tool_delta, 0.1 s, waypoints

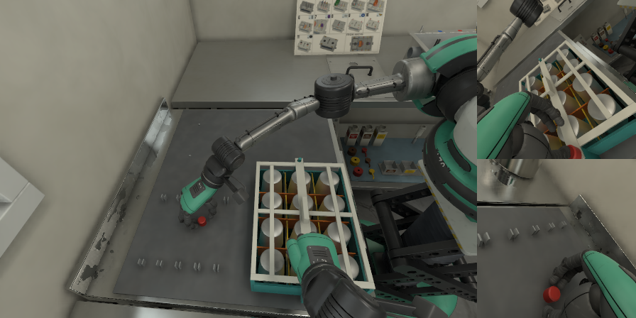R -139 599 324, 0 100 1, -90 0 -43, 31, tips 15 24 124, 24 70 125, 6 69 125, -10 40 66, -22 39 60. L 107 493 154, -2 100 4, -9 4 -100, 27, tips 15 -25 124, 24 -68 125, 6 -68 125, -10 -41 61, -21 -39 56. Base. Camera 624, -5 74 67, 100 7 0

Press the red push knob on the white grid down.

R501500500499501501500t500500500r500500500l500500499 L501502515500500500499t500499500i500500500m500501500r500501504l500500502 B500499500
